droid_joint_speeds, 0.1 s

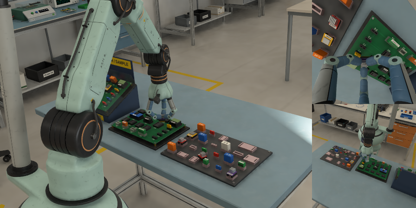R joints -18 28 107 -4 39 -75, 446 144 67, 0 -1 -100, -10 99 -1, 12, tips 0 -14 132, 12 7 132, -12 7 131. Torso joints 286. Base. Camera -464 -789 740, 62 66 -43, 69 -71 -9

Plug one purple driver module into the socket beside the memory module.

[-0.36, 0.04, -0.06, -0.05, 0.05, -1.16, 1.00, 0.000, 0.000, 0.000, 0.000, 0.000, 0.000, 0.000, 0.000, 0.000, 0.000, 0.000, 0.000, 0.00]
